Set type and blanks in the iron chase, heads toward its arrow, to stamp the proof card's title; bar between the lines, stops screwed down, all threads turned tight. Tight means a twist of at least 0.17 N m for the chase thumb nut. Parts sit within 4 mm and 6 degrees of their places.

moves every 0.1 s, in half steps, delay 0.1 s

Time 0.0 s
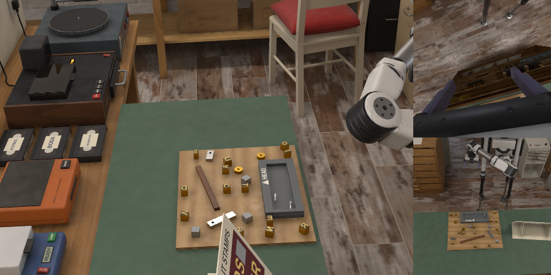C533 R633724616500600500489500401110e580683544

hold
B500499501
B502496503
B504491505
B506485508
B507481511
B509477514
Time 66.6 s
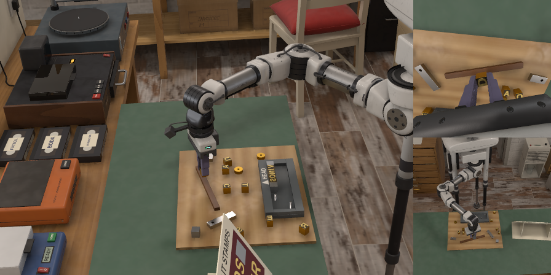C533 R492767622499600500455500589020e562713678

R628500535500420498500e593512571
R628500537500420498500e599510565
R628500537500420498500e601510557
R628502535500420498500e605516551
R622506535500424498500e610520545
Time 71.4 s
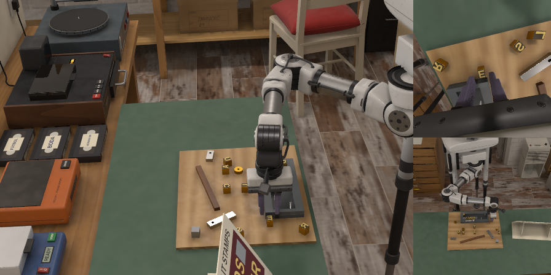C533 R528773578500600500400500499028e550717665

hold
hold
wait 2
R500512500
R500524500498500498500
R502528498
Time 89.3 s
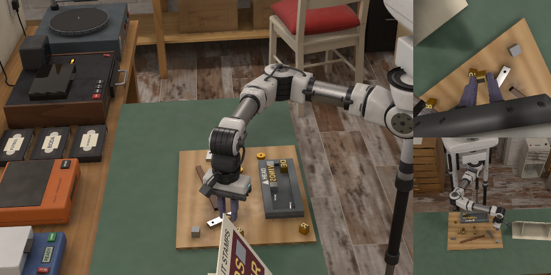C533 R504767574500600499416500554020e544717656

R557498581500610498500e555492581
R559500581500610498500
R559500581502610498500
R559498581502610498500
R559498581502610500500
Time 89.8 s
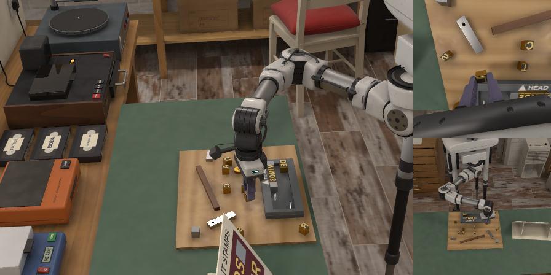C533 R520767596500600500506500600020e560714676

R559500581500612500500
R559500581500612498500e589492563
R557502581500610498500
R557502579502608498500
R555506575502602500500
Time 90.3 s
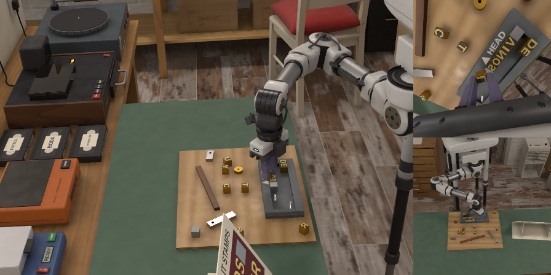C533 R534767614500600500581501559020e584711692

R549508567500592500500
R533508546500566500500
R520506528500540498500
R508506512500518498500
R502506504
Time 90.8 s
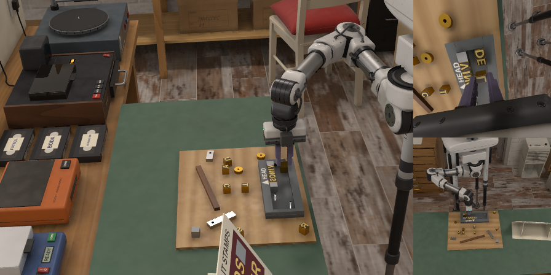C533 R543769627500600500600500502020e599709697

R500504500e498508500
Re498508500
R500502500
hold
hold
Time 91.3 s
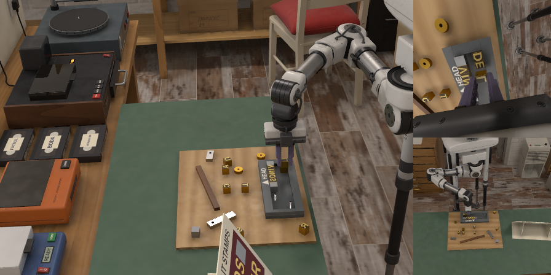C533 R544770627500600500600500501020e599710697

hold
R500510500
R500520500
R500528498500500502500
R500528500
R502522502
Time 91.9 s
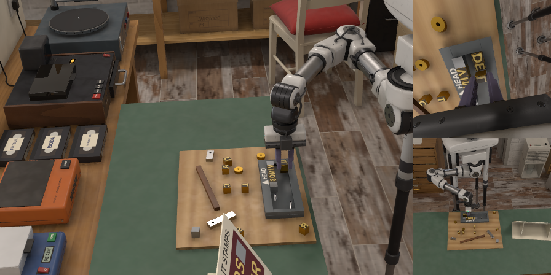C533 R543774627500600500600500501020e599713697

R502514504
R502506504
R502504502500500500510
R502502502502500500508
hold
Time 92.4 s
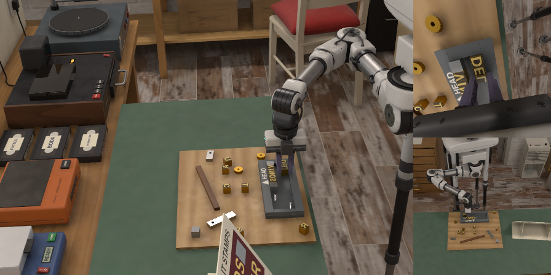C533 R544777627499600500600501501022e600714698

hold
hold
hold
R500482500
R498466498500498500500
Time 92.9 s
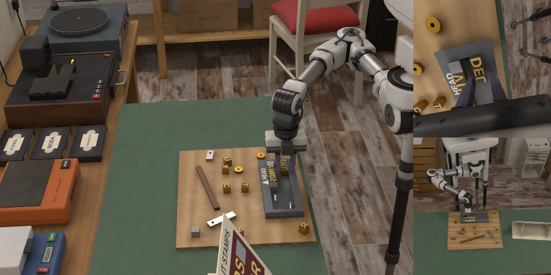C533 R544775628499600500600501501028e600713698

R484466486500490500500
R464476470500478498504
R437486445500460498500
R417492427500446500500
R407496417500438500500e377514441
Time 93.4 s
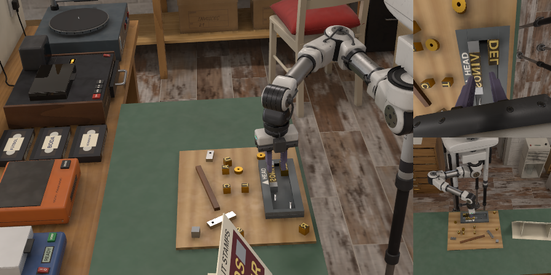C533 R532770618500600500596500526032e583710691

R405500415500436500500e383512431
R403502415498438500500e395510427
R403502415500438500500e403510421
R405500415500438502500
R405502415500436502500
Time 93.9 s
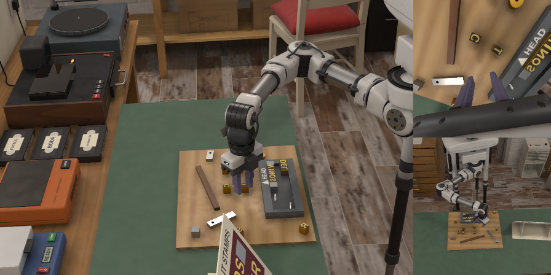C533 R508770596501600500568499573032e555713671

R403504417500436502500
R403508417500438500500
R407512419498440500500
R415514427498444502500
R437512447500460502500
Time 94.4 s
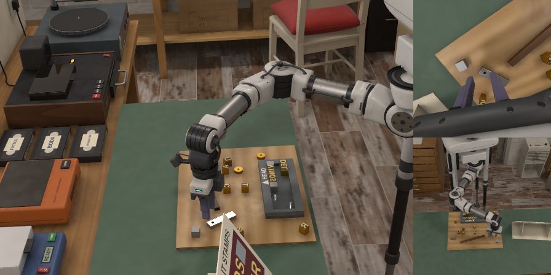C533 R482772574501600500517500599032e539715646

R460510470500476502500
R482508488500488502500
R494508496
hold
R500504502
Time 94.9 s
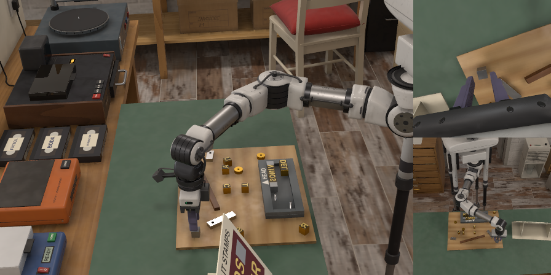C533 R479773572500600500509500600032e536716639

R500502502
hold
hold
R500510500498502500500
R500522502
R500528502500502500500
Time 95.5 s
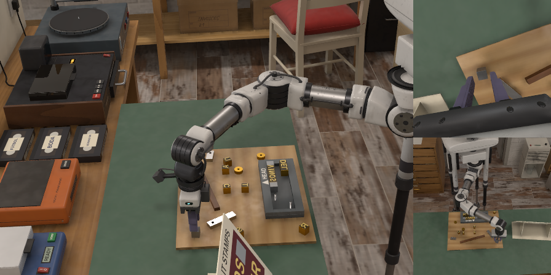C533 R479776572500600499510501599032e537718640

R500526500
R500518500
R500510500
hold
hold
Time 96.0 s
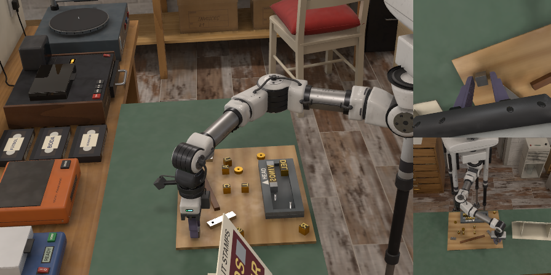C533 R479780572500600500511500599032e536719640

R500500500500500500468
hold
R500502500
hold
hold
hold
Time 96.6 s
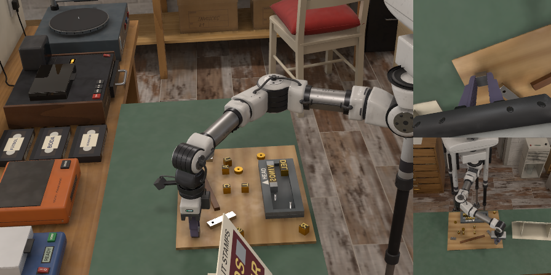C533 R479780572500600500511500599020e536719640

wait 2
R500488500
R500474500
R500456500
R502448502
R516452514500488500500
R534464528500474500500
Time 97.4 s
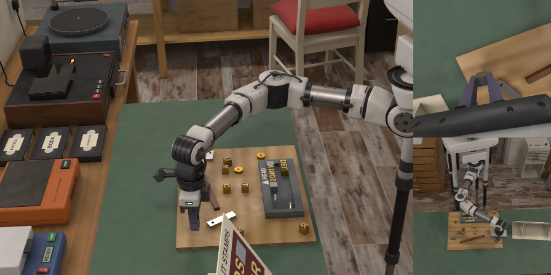C533 R479771572500600500510500599020e537714642

R559476551500454500500
R581484567498438498500e545500593
R593494575498430498500e555512601
R595498577500428498500
R595500577500428498500
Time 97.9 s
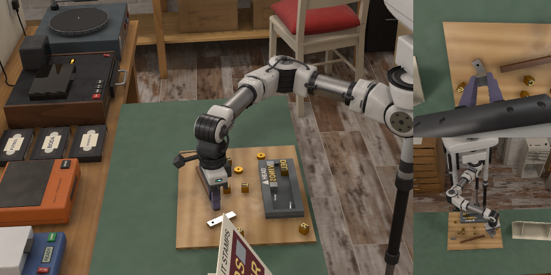C533 R497767587499600499463501593020e549714664

R597498577500428498500
R597498577500428498500
R597500577500426498500
R595502577500426498500
R595504577500428498500e599522567
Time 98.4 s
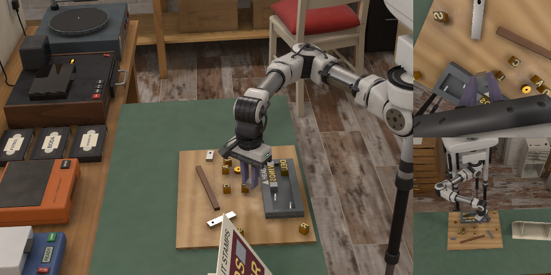C533 R522767606500600499415500552020e570717685

R591506575500430498500e603530561
R583508569500436498500
R561508551500452500500
R538508530500470498500
R516506514
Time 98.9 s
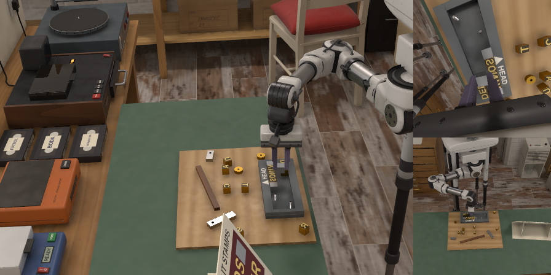C533 R542768622499600500400499502020e593722696

R506506504
R500504500
R500502500
R500502500
hold
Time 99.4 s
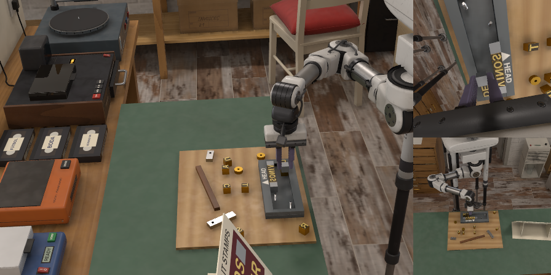C533 R543770623501600500400501499020e593723696

hold
hold
R498510500500500502500
R498520500
R500528500
R502528500
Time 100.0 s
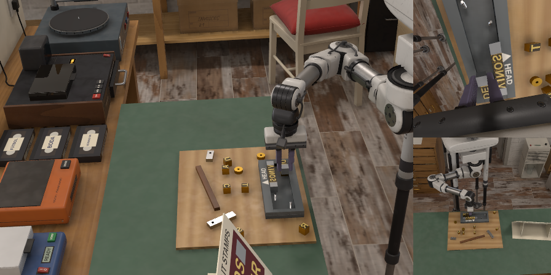C533 R543772623500600500400500499020e594725696

R502522502
R504512504
R502506504
R502504502500500500510
R500502502500500500507
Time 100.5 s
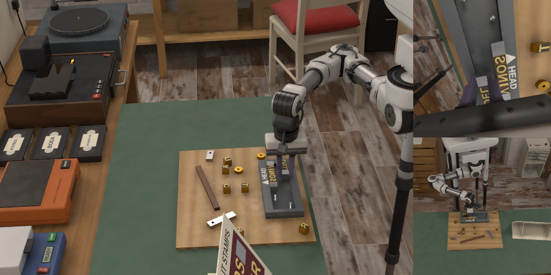C533 R544777624500600500400500499020e595726697

hold
R500500500
hold
hold
hold
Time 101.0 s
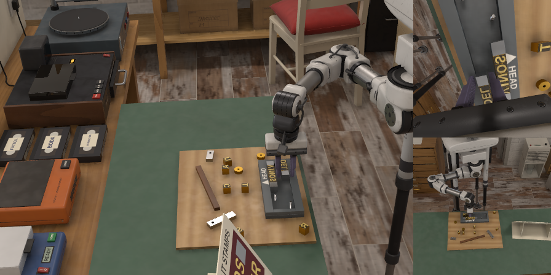C533 R544777624499600500400499499027e595726697

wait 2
R500482500
R500466498500498500500
R492466488500486500500
R482476472500468500504
R467486450500440500500
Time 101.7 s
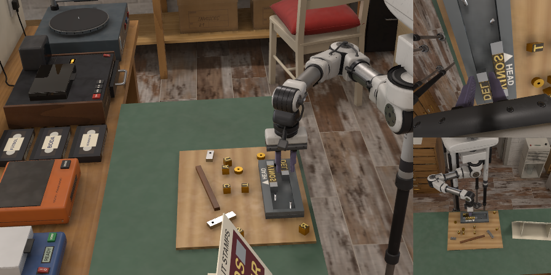C533 R543771622499600500400499493027e591723696

R455492431500418500500
R449496419500404500500e397502447
R447498415500400500500e399506439
R447500415500400500500
R445500415500400500500
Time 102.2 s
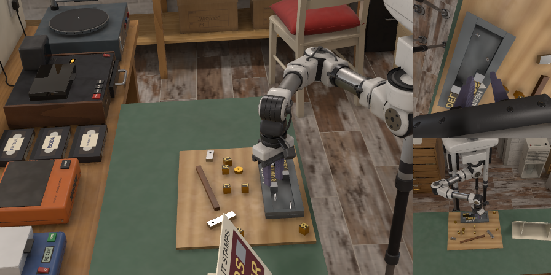C533 R531770604500600500433500426031e567723682

R447502417500400500500
R447502417500400500500
R447504417500402500500
R447506417500402500500
R451510421498408500500
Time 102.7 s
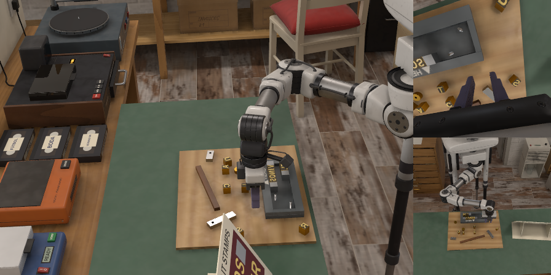C533 R517770583501600500515500401031e548722662

R457512432498418500500
R469512452498440502500
R480508470500464502500
R492508488500484502500
R498506496
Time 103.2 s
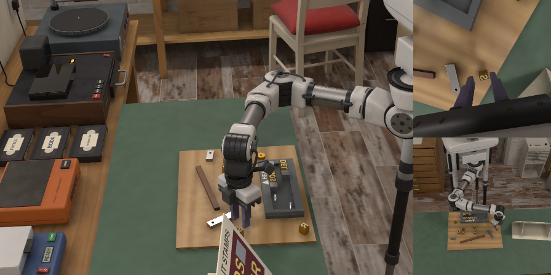C533 R508773569500600500564500423031e541723651

R500506500
hold
hold
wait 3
R500500502
hold
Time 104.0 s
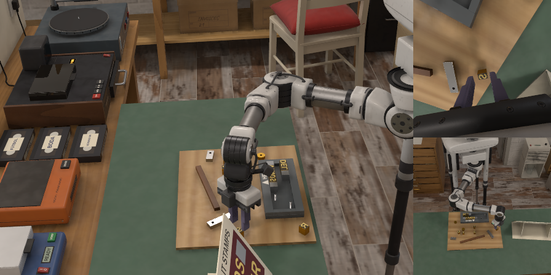C533 R508774569500600500565500424031e541723652

hold
hold
R500512500498498500500
R500522500
R500528500498498500500
R500524498
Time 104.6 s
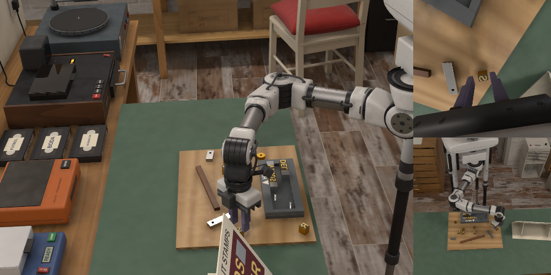C533 R508777569500600499565499424031e542725652

R500518500
R500510500
R500504500
R500502500
R500500500500500500469
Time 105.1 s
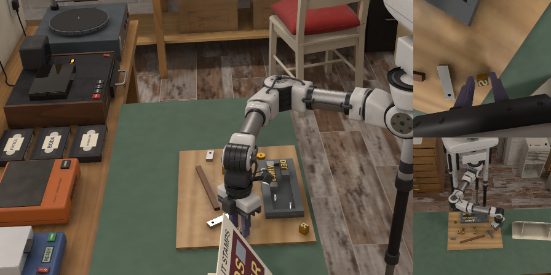C533 R508780569500600499566499425031e542727652

R500500500
R500500500
hold
hold
hold
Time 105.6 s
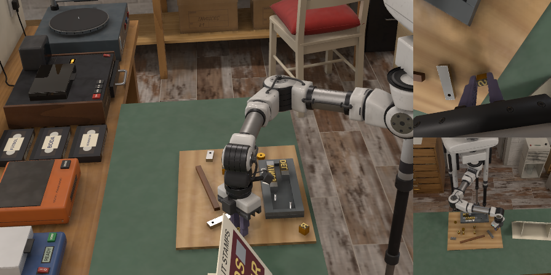C533 R508780569500600499566499425020e542727652

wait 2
R500488500
R500474500e500496500
R500458500
R502450502500502500500
R508454512500514500500
R516464524500532500500
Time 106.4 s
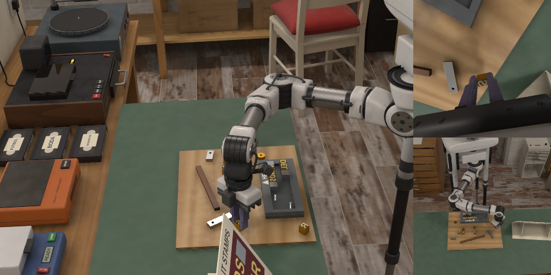C533 R508771570500600499565499424020e542723653

R529476546500560500500
R543484562500582498500
R551492573500596498500
R553498575502600498500
R555500575502600498500
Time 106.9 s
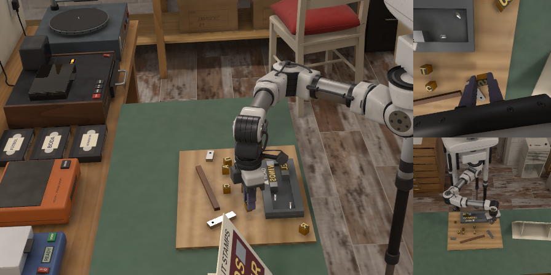C533 R518766583499600499506499400020e552720668

R553500575500600498500
R553500575500600500500e569504567
R553500575500600498500
R553502575500600498500
R553504575502600498500
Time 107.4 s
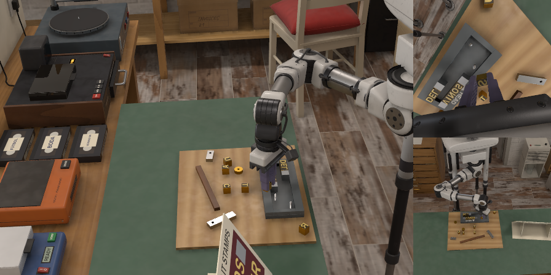C533 R532767602500600499427499432020e571720685

R549506571502594500500
R543506562502582500500
R532506544500560500500
R518506526500536498500
R508506510500516498500
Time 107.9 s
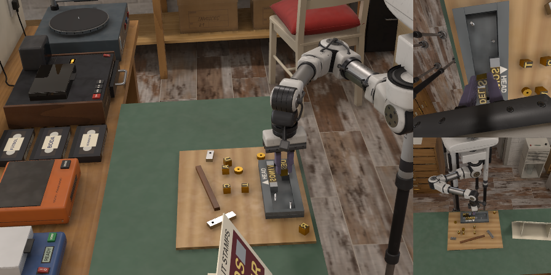C533 R543768617500600500400500495020e588720694

R502506502
R500506500
hold
hold
hold
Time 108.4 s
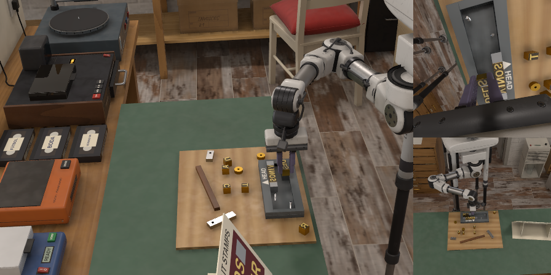C533 R543770618501600500400501499020e589720695

R500510500500500502500
R500522500500502502500
R500530500
R500528500
R502522502
R504512504
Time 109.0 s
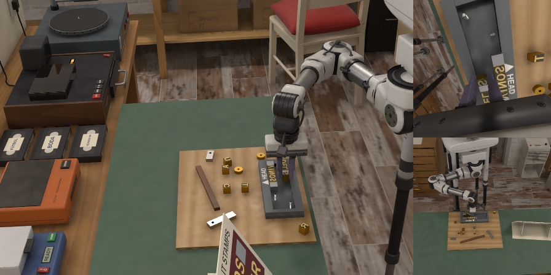C533 R543775618500600500400500500020e589723695

R504506504
R502504502500500500510
R502502500500500500508
hold
R502500500
